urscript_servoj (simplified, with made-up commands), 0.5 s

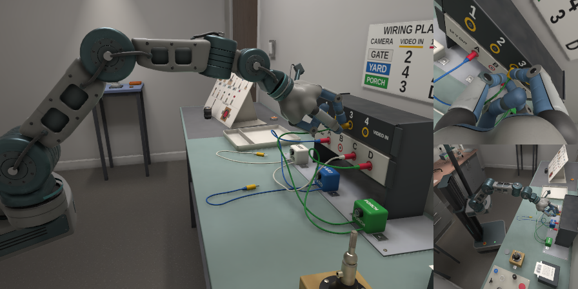R joints 81 -59 37 66 6 23 92, 706 -448 180, 70 -38 -60, -48 -88 0, 3, tips 0 -9 159, 24 0 158, 0 12 159, 24 0 98. Torso joints 532. Base. Camera 63 -824 393, 57 75 -34, 79 -61 -3
servoj([1.4138, -1.0325, 0.6518, 1.1589, 0.1041, 0.4026, 1.6038])
rq_move(251)
set_thumb([0.000, -0.009, 0.159])
set_index([0.024, 0.000, 0.158])
set_middle([0.000, 0.012, 0.159])
set_ring([0.024, 0.000, 0.098])
set_torso([0.532])
set_base([0.000, 0.000, 0.0000])

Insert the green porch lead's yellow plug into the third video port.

servoj([1.4131, -1.0309, 0.6531, 1.1573, 0.1038, 0.4022, 1.6040])
rq_move(255)
set_thumb([0.000, -0.005, 0.153])
set_index([0.023, 0.000, 0.158])
set_middle([0.000, -0.001, 0.152])
set_base([0.000, 0.000, -0.0004])
